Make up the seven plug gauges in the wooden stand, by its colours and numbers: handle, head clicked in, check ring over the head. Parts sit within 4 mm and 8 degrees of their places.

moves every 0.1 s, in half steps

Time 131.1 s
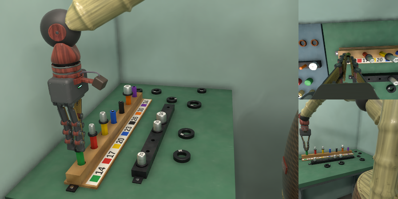C524 R453592397500600501525499597011e550485408

R505504502
R505496502
R505488502
R505492502
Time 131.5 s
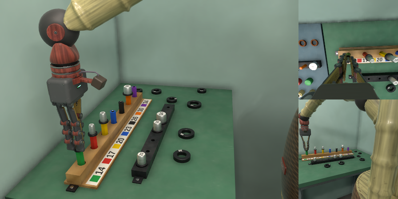C524 R452591397500600501525499597011e550484408

R505496502
R505500502
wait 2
R504498502500500500510
R504498502500500500509
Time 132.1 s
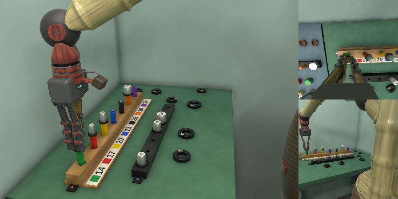C524 R453592397500600501525499597011e551484408

hold
hold
hold
R503496501
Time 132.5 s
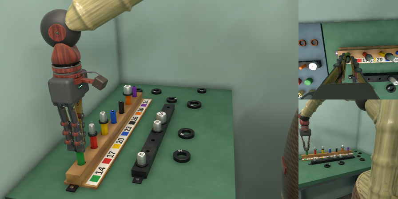C524 R453592397500600501525499597019e551484408

hold
hold
hold
hold
R508464502
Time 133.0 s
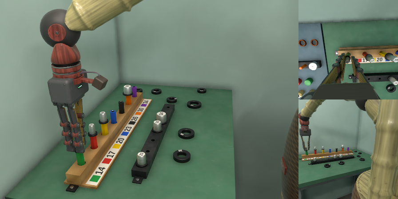C524 R453592397500600501525499597020e551484408

R520434503500500500517
R553436504
R593472505
R611508506
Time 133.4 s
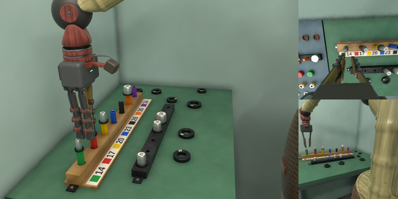C524 R463583398500600501525499597020e560472409

R611524506
R610538507499500498500
R603538508
R582538507
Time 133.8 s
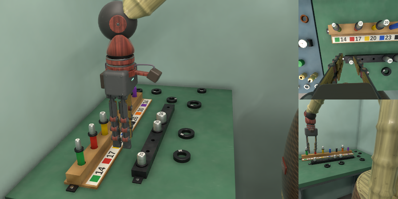C524 R485590399500600500525500597037e572462410

R555536503
R526526501
Re483496498
hold
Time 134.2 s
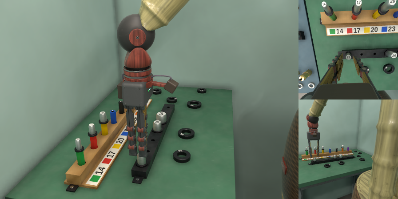C524 R492596399500600500525500597037e574461410

Re486494499
hold
Re487496498
hold
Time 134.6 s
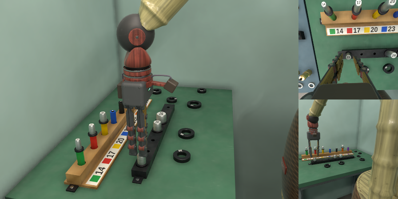C524 R492596399500600500525500597037e574461410

hold
Re487496498
hold
hold
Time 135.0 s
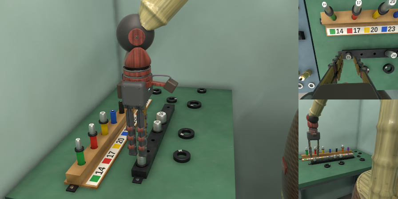C524 R492596399500600500525500597037e574461410

hold
hold
hold
hold
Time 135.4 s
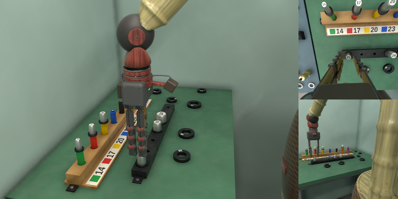C524 R492596399500600500525500597037e574461410

hold
R504520502
R504540502498500501474
R504550502
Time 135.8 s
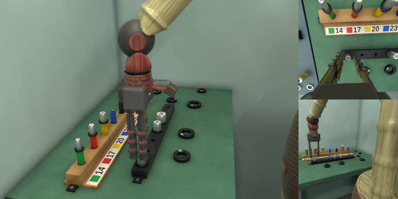C524 R492600399500600500525500597037e572463409

R501538502
R504520502
hold
hold
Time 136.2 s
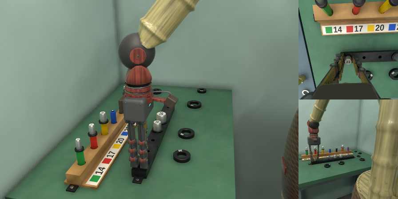C524 R492606400500600500525500597026e569465409

R503498501
hold
hold
R501476502
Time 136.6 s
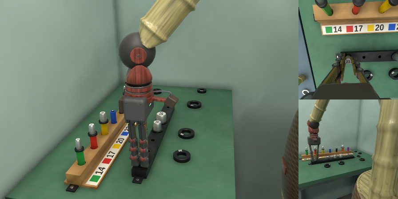C524 R492606400500600500525500597021e569465409

R500452504
R492434523
R482434545
R469444575
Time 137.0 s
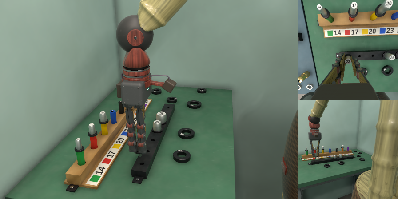C524 R490595404500600500525500597021e573461412

R458454593
R455464604
R453464605503500501500
R456462605
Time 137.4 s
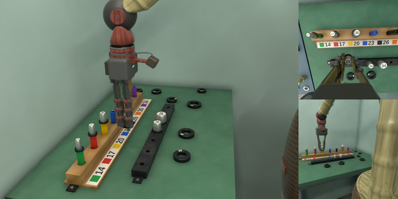C524 R481587424500600499525501597021e570462421

R458462604
R455464604
R456470601
R466486581
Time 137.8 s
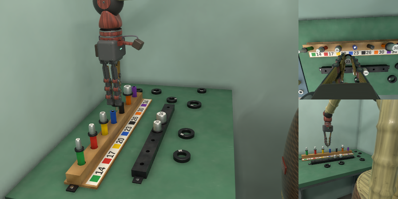C524 R471581445500600500525500597021e565467431

R477502557
R491510528
R498506508
hold
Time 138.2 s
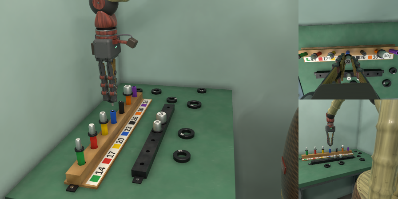C524 R467583453500600500525500597021e562470434

R503498501
hold
hold
R503496501
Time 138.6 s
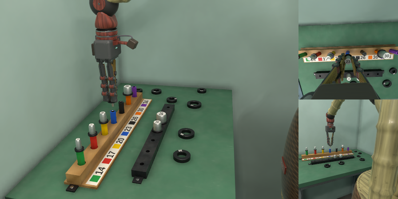C524 R467583453500600500525500597021e562471434

hold
hold
hold
R502506499
R501518497498500501500
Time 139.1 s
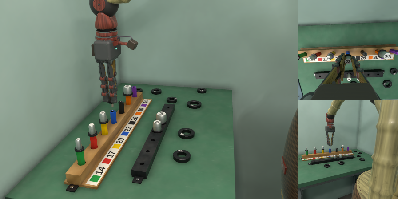C524 R467584452500600500525500597021e562471434

R501524497
R500522500
R503524501
R503528501
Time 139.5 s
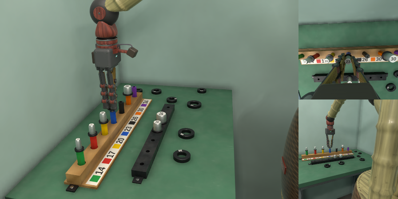C524 R467590452499600500525501597021e560473435

R504532500
R503532501
R504528500
R504522500
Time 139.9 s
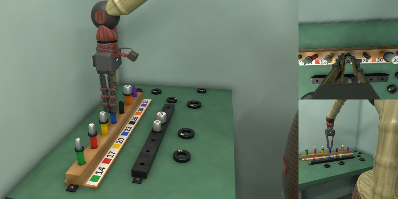C524 R467592452499600500525500597021e559475435

R504514500
R504504500
R504494500
R504488500
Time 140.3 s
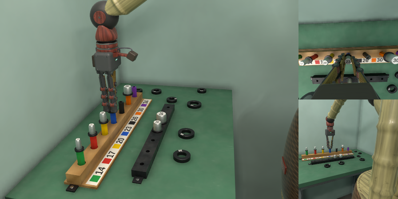C524 R467592452500600500525500597021e559475435

R504490500
R505496502
hold
hold
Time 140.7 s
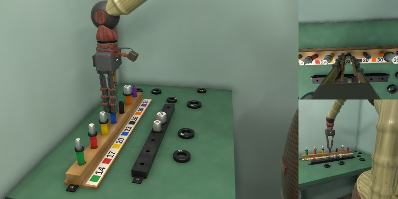C524 R467592452499600500525501597021e560474435

hold
R503496501500500500510
R503496501500500500509
hold
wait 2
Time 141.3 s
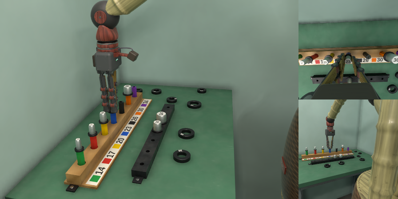C524 R467592452499600500525501597028e560474435

hold
hold
hold
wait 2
R509468500
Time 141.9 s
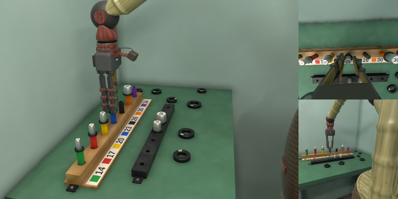C524 R467591452500600500525501597030e560474435

R521444497500500500510
R551452489
R588486480
R604512476
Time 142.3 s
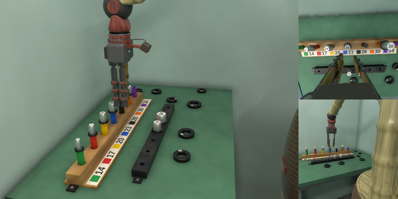C524 R480585449499600500525500597038e568465433

R604520476
R600528478
R594530479501500497500
R573532484
